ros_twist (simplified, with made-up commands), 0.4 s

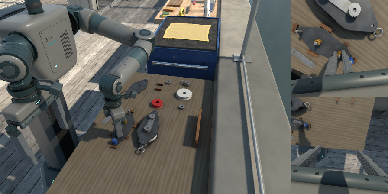R 410 -470 262, 0 0 -100, 0 -100 0, 128. L 469 -178 23, 0 1 -100, 68 -74 -1, 16. Base. Camera 834 -784 739, -28 75 -60, 95 32 -4

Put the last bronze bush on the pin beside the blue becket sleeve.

right_twist: {linear: {x: 0.000, y: 0.000, z: 0.000}, angular: {x: 0.00, y: 0.00, z: 0.00}}
right_gripper: {position: 0.128}
left_twist: {linear: {x: -0.001, y: 0.000, z: 0.006}, angular: {x: 0.00, y: 0.00, z: 0.00}}
left_gripper: {position: 0.028}
cmd_vel: {linear: {x: 0.000, y: 0.000}, angular: {z: 0.000}}
